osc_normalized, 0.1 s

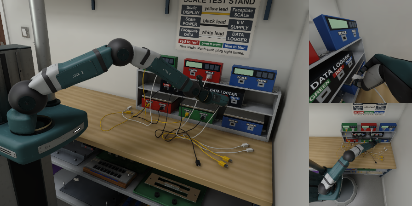R 593 643 176, 0 81 -59, 100 3 3, 4, tips 15 34 124, 15 60 126, 7 45 64. Base. Camera 727 -456 584, -38 84 -37, 90 43 5

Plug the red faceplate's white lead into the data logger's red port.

[-0.013, 0.037, 0.019, 0.001, 0.001, 0.014, 1.00, 0.001, 0.006, -0.004, 0.000, 0.000, 0.000, 0.000, 0.000, 0.000, 0.000, 0.000, 0.000]
